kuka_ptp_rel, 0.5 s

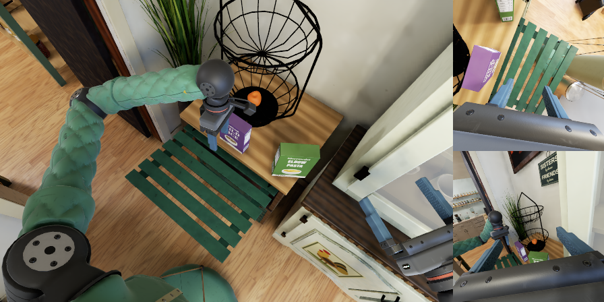R joints 35 25 6 142 -103 78 5, 574 -174 1255, 53 84 -7, 84 -54 -2, 110. L joints 55 50 -39 130 -81 115 -2, 549 224 1035, -15 -15 -98, -96 -21 18, 59. Torso joints 624. Camera 278 -24 1731, 33 27 -91, 63 -78 0

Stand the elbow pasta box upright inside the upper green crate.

R: PTP_REL {A1 0.04, A2 0.05, A3 0.08, A4 0.09, A5 0.04, A6 0.04, A7 0.10}
L: PTP_REL {A1 7.92, A2 -0.54, A3 -9.36, A4 -2.21, A5 -7.60, A6 -19.64, A7 6.09}
L: GRIP(64.4)
